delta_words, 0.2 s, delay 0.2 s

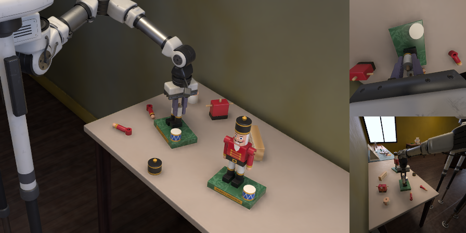R 73 981 1481, 0 100 0, -90 0 -43, 22. Base. Camera 1080, 3 56 83, 100 -6 0

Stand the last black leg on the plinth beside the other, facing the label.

R down 13 cw 1 close 21 B500500500
